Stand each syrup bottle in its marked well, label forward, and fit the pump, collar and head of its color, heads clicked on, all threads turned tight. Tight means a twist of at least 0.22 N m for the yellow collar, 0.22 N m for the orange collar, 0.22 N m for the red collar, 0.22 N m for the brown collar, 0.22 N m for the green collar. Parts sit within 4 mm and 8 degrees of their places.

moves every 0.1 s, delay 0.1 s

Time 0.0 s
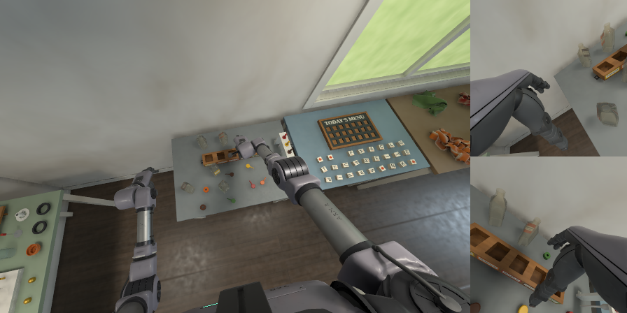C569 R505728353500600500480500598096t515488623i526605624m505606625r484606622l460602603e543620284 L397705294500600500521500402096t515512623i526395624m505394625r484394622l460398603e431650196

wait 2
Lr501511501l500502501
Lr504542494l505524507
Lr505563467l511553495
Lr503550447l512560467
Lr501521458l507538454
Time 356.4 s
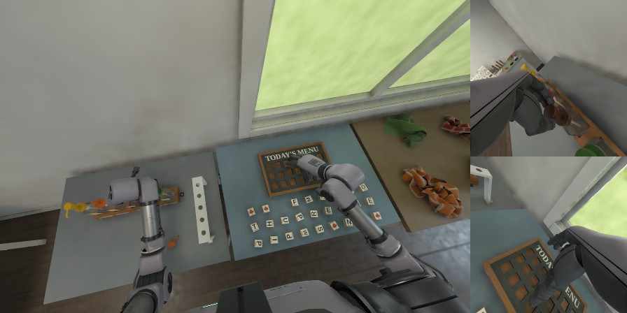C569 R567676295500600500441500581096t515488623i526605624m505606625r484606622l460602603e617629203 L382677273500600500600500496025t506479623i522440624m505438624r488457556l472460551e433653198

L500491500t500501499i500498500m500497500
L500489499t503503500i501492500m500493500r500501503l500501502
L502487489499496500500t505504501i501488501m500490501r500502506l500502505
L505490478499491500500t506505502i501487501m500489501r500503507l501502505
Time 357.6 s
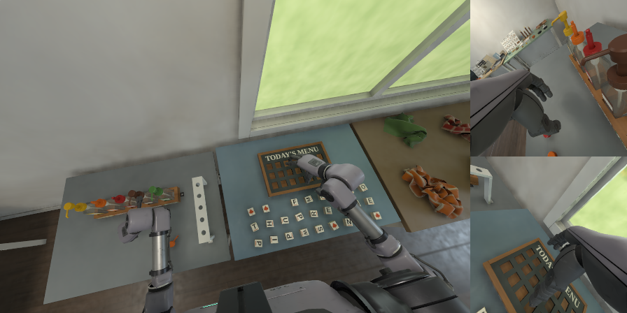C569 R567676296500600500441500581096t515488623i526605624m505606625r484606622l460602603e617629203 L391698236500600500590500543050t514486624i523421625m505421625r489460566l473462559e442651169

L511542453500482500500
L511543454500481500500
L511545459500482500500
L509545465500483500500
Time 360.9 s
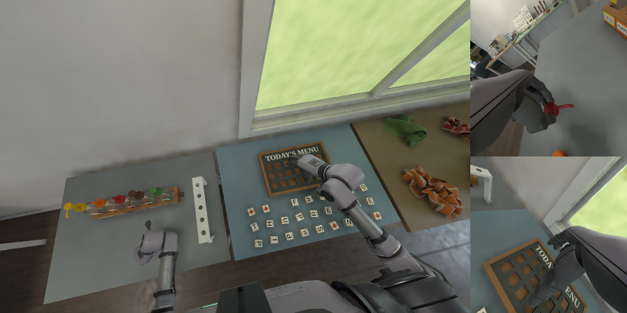C569 R567676295500600500441500581096t515488623i526605624m505606625r484606622l460602603e617629203 L390720217504600495590499544020t510473623i522438625m505437625r488459559l473462554e438646157

L477470528499539494500
L478473527499539494500r500499498l500499498
L478473528500540494500
L477475527500540493500
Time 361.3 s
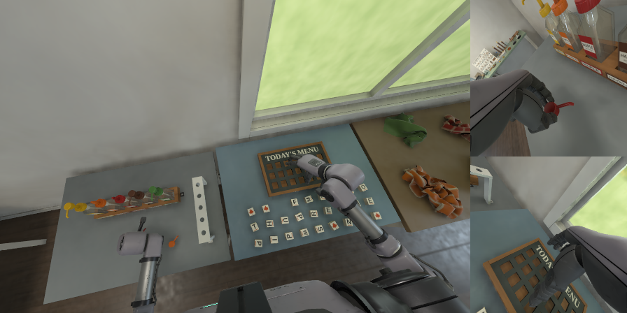C569 R567676295500600500441500581096t515488623i526605624m505606625r484606622l460602603e617629203 L381708229508599489599491490021t514472623i522437625m505437625r488458557l472461552e421640153

L476476526500539491500i497532484m500530482r500499499l500499499
L474476525500539490500
L473476524500539489500
L472478523500538488500
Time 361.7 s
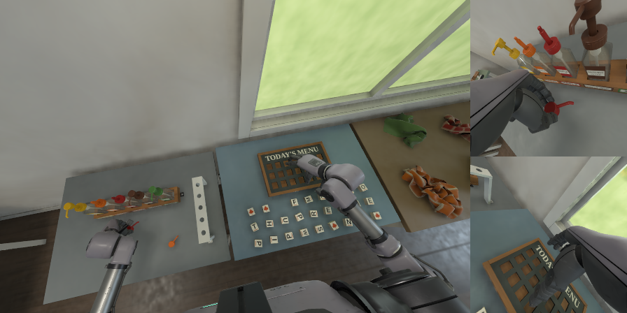C569 R567676295500600500441500581096t515488623i526605624m505606625r484606622l460602603e617629203 L371698239512598483576480439021t514472623i522437625m505437625r488457555l472460551e390620153

L472479522500537488500
L473481519501534488500
L477483515503530490500
L481485513504528491500
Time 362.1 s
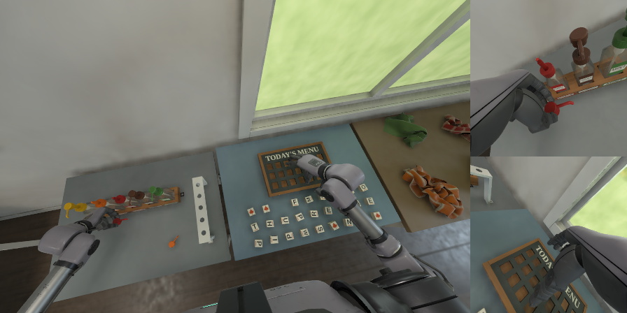C569 R567676296500600500441500581096t515488623i526605624m505606625r484606622l460602603e617629203 L361690247518595475533471410021t514472623i522437625m505437625r488457555l472460551e370596166

L484485512505528492500
L489484511507529493500
L493482510510531494500
L498478511512534496500
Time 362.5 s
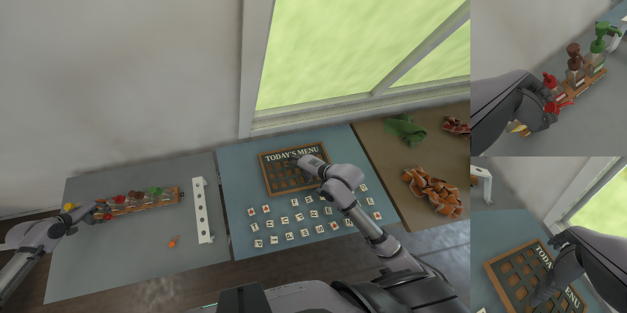C569 R567676295500600500441500581096t515488623i526605624m505606625r484606622l460602603e617629203 L355684252517596476492477403021t514472623i522437625m505437625r488457555l472460551e366592173

L502475514514537498500
L506472518514537500500
L509471523514538501500
L511480526512538503500
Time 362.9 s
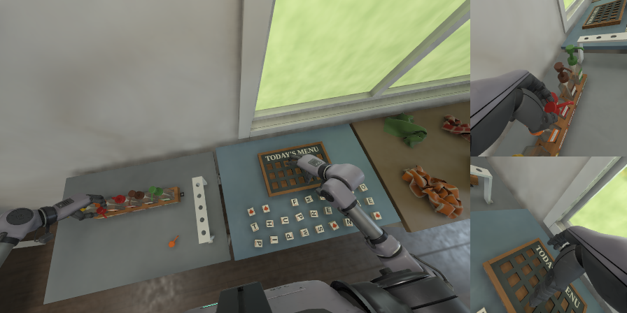C569 R567676295500600500441500581096t515488623i526605624m505606625r484606622l460602603e617629203 L356673259510599488444496417021t514472623i522437625m505437625r488457555l472460551e366596179

L512491527511537505500
L512501520508529505500
L510506511504519504500
L506505503501509502500
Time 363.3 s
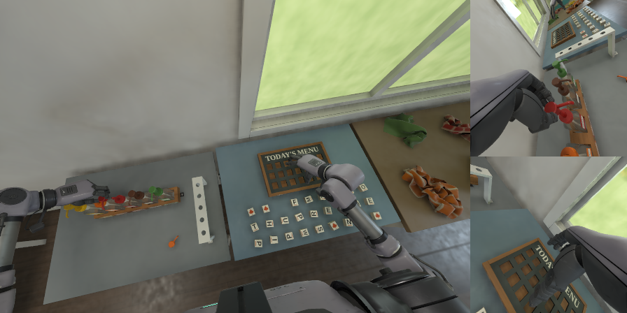C569 R567676296500600500441500581096t515488623i526605624m505606625r484606622l460602603e616629203 L361670269501600500413501451021t514472623i522437625m505437625r488457555l472460551e372612189

hold
hold
L500500500500500500500
L500501500
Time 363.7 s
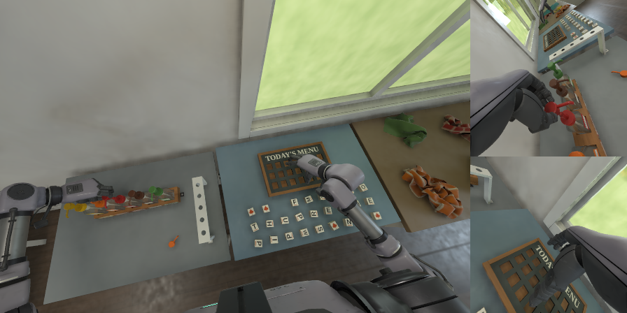C569 R567676295500600500441500581096t515488623i526605624m505606625r484606622l460602603e617629203 L362671269500600500410500456021t514472623i522437625m505437625r488457555l472460551e373613190

L500505499
L500508498
L501509499
L501508500
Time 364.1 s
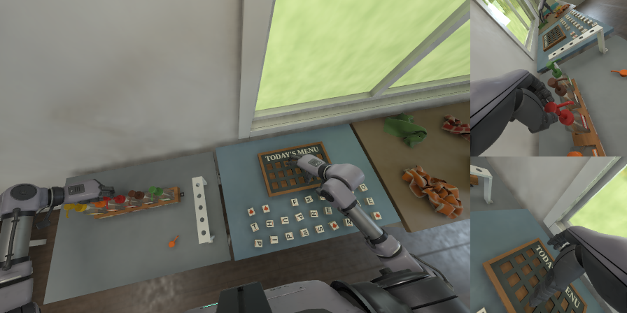C569 R567676295500600500441500581096t515488623i526605624m505606625r484606622l460602603e617629203 L362673269500600500410500456021t514472623i522437625m505437625r488457555l472460551e374614190

L500506500
L499506500
L500507500
L500508500t512445462i497532483
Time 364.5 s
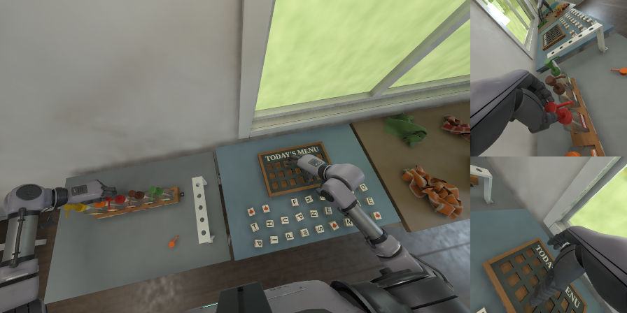C569 R567676295500600500441500581096t515488623i526605624m505606625r484606622l460602603e617629203 L362676269500600500410500456021t514472623i522437625m505437625r488457555l472460551e375616191

hold
L500504499
hold
Lt506445463i497533483m500527484
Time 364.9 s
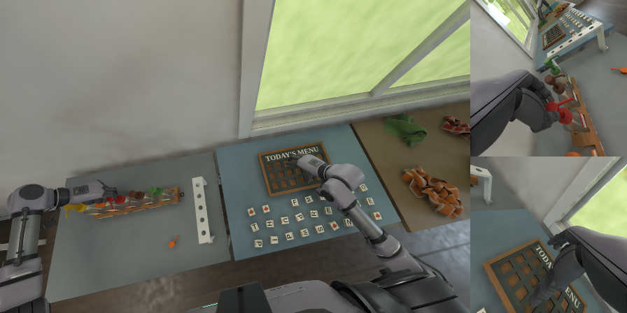C569 R567676296500600500441500581096t515488623i526605624m505606625r484606622l460602603e617629203 L362677269500600500410500456020t520472623i522436625m505439624r488457555l472460551e375617191

L501503499500501500500
L500504499500505500500
L500505498500509500500
L500508498499510500500
